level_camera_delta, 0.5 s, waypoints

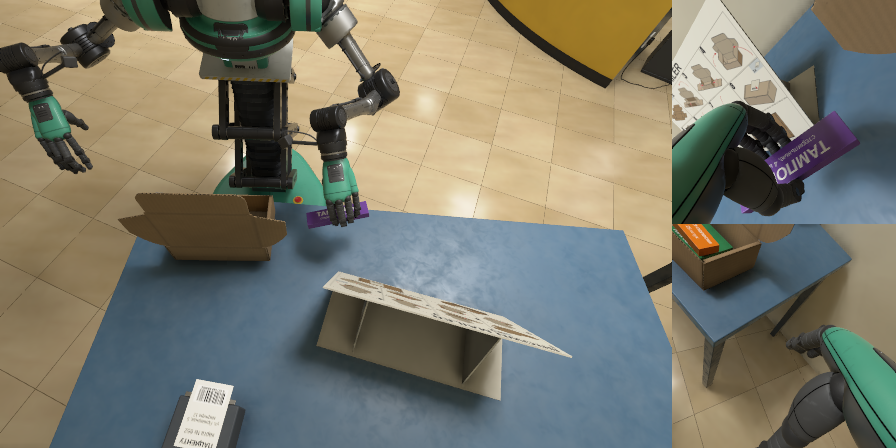R -612 703 646, 11 98 14, 31 10 -95, 96, tips 15 -19 119, 20 109 123, 4 113 121, -12 114 118, -28 111 98. L 35 721 474, 18 98 -10, -8 11 99, 35, tips 15 -22 124, 21 -72 125, 4 -72 125, -13 -71 121, -28 -70 109. Base. Camera 1631, 4 85 52, 100 -4 0

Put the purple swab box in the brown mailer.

R500500500t501500500i501504498m500500500r500500500l500500500 L302485524504504507485t500487497i500508499m500504500r500502499l500500500 B500500500
